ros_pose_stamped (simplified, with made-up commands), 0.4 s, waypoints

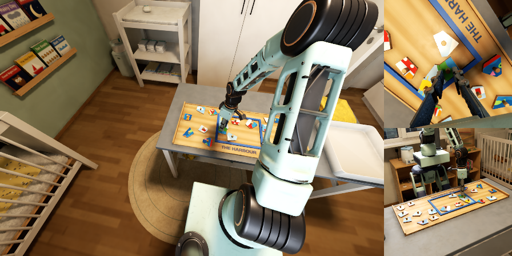R 480 57 53, 0 0 -100, -90 44 0, 24. Base. Camera -11 149 727, 54 11 -83, 20 -98 0
pose: {position: {x: 0.4804, y: 0.0573, z: 0.0526}, orientation: {x: -0.531, y: 0.847, z: 0.003, w: 0.000}}
gripper: {position: 0.0238}
base: {forward: 0.0000, left: 0.0000, turn_left: 0.000}

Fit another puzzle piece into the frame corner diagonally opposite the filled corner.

pose: {position: {x: 0.4942, y: 0.1185, z: 0.0698}, orientation: {x: -0.483, y: 0.876, z: 0.003, w: 0.001}}
base: {forward: -0.0001, left: 0.0000, turn_left: 0.000}
